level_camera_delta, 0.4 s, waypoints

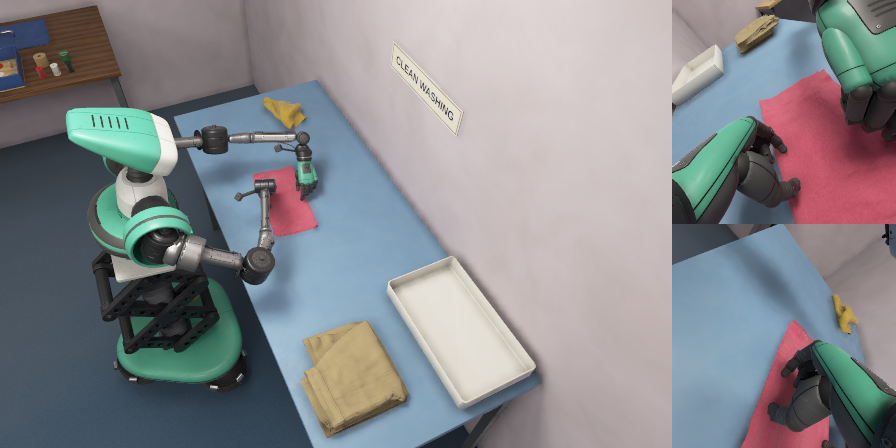R -236 1500 1343, 17 98 6, -33 0 94, 24, tips 15 19 124, 15 74 125, 6 43 74, -10 41 66, -22 39 59. L -110 1502 1388, -17 98 -6, -33 0 94, 24, tips 15 -20 124, 15 -74 126, 7 -44 74, -10 -40 66, -21 -39 60. Base. Camera 2320, 2 77 63, 100 -2 0

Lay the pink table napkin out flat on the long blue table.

R499503500t501500500i500500500m500500500r500500500l501500499 L500504500500500500499t500500500i500501500m500500500r500500500l500500500 B500500500
